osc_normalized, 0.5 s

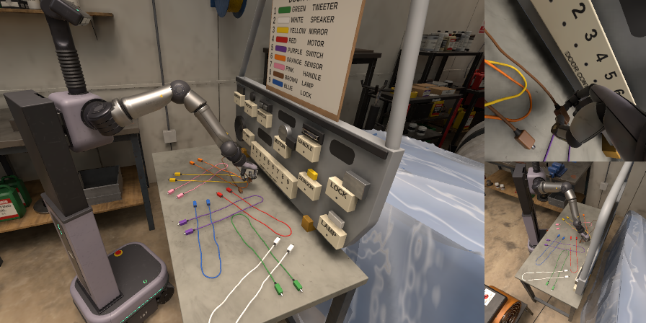R 476 -528 54, -5 -12 -99, 88 -48 1, 4, tips 16 27 91, 15 49 92, 5 38 53, -8 35 47. Base. Camera -293 -1093 673, 69 55 -48, 64 -77 3

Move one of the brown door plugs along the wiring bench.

[0.132, 0.434, 0.140, -0.026, 0.014, 0.455, 1.00, 0.000, 0.000, 0.000, 0.000, 0.000, 0.000, 0.000, 0.000, 0.000, 0.000, 0.000, 0.000, 0.000, 0.000, 0.000]
